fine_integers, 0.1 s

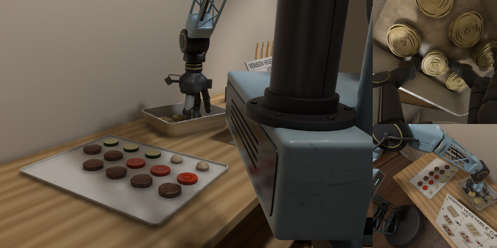R 847 255 34, 5 -1 -100, 95 -29 5, 53, tips 0 -39 176, 30 112 167, 0 37 178, -30 112 167. Camera -340 304 398, 95 -2 -31, -2 -100 2
84749,25507,3450,24984,18448,502,5257,0,-3887,17588,3034,11169,16681,0,3700,17803,-3034,11171,16678

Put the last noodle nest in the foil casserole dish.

84771,25514,3415,24984,18446,506,5407,0,-3983,17587,3034,11161,16688,0,3761,17782,-3034,11174,16673
